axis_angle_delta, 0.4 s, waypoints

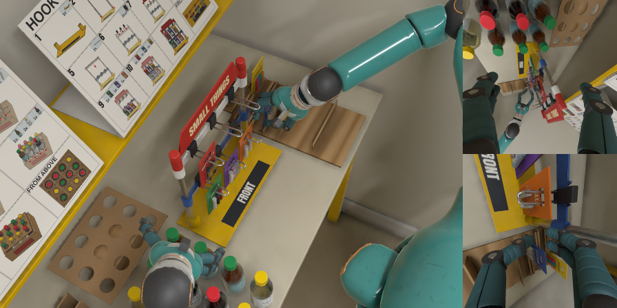R 523 -325 142, 58 4 -81, 81 -4 58, 18, tips 0 -18 145, 12 17 147, -12 17 146. L 481 95 303, 36 -54 -76, 93 12 35, 126, tips 0 75 145, 12 -74 147, -12 -74 147. Base. Camera 171 353 1208, 30 -44 -85, -88 -48 -6

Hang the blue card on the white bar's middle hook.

right position: -1.7 -3.7 4.0; rotation: -0.13 0.99 0.00 5.2; gripper: 1.9; thumb: 0.0 0.0 0.0; index: 0.0 0.0 0.0; middle: 0.0 0.1 0.1
left position: 0.0 0.0 0.0
base: 0.0 0.0 0.0
